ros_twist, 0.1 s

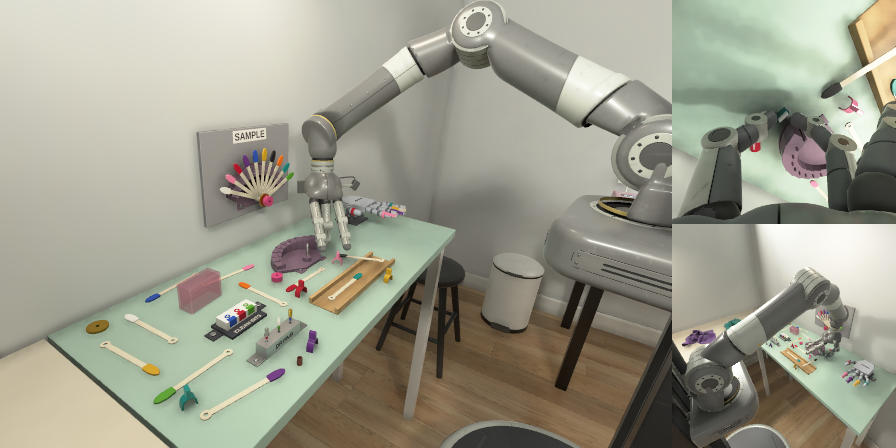R 673 135 29, -12 8 -99, -83 53 14, 18, tips 0 -22 176, 30 124 157, 0 19 178, -30 124 157. Camera 63 788 423, 61 -70 -37, -74 -67 6

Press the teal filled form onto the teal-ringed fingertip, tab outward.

twist: {linear: {x: -0.001, y: 0.002, z: -0.007}, angular: {x: 0.00, y: 0.00, z: 0.00}}
gripper: {position: 0.018}
thumb: {thumb_x: 0.000, thumb_y: 0.000, thumb_z: 0.000}
index: {index_x: 0.000, index_y: 0.000, index_z: 0.000}
middle: {middle_x: 0.000, middle_y: 0.000, middle_z: 0.000}
ring: {ring_x: 0.000, ring_y: 0.000, ring_z: 0.000}
